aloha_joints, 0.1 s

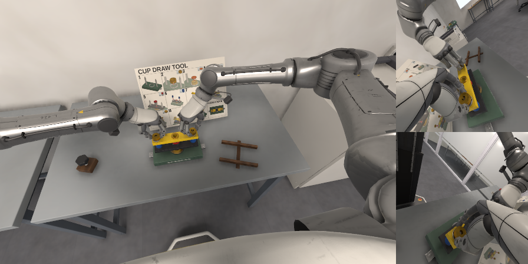R joints 69 48 -77 103 109 -56 -57, 553 -78 993, 0 -1 -100, -41 91 -1, 22, tips 16 33 134, 27 70 136, 6 70 135, -11 45 63. L joints 61 54 -78 117 74 -42 -6, 557 80 993, 1 1 -100, -17 98 0, 20, tips 16 -36 133, 26 -75 135, 6 -68 134, -11 -43 65. Torso joints 864. Base. Camera 130 -14 1554, 59 -12 -80, -20 -98 0
[1.070, 0.943, -1.357, 2.035, 1.291, -0.725, -0.098, 0.19, 0.016, -0.036, 0.133, 0.026, -0.075, 0.135, 0.006, -0.068, 0.134, -0.011, -0.043, 0.065, 1.200, 0.840, -1.352, 1.803, 1.906, -0.973, -1.000, 0.21, 0.016, 0.033, 0.134, 0.027, 0.070, 0.136, 0.006, 0.070, 0.135, -0.011, 0.045, 0.063, 0.864, 0.000, 0.000, 0.000]

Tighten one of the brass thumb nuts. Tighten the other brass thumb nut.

[1.161, 0.884, -1.345, 1.880, 1.774, -0.867, -0.768, 0.05, 0.021, -0.075, 0.113, 0.023, -0.052, 0.127, 0.006, -0.049, 0.125, -0.011, -0.044, 0.062, 1.193, 0.934, -1.458, 1.979, 1.562, -0.687, -0.405, 0.07, 0.021, 0.074, 0.114, 0.022, 0.046, 0.126, 0.006, 0.050, 0.125, -0.011, 0.045, 0.061, 0.864, 0.000, 0.000, 0.001]
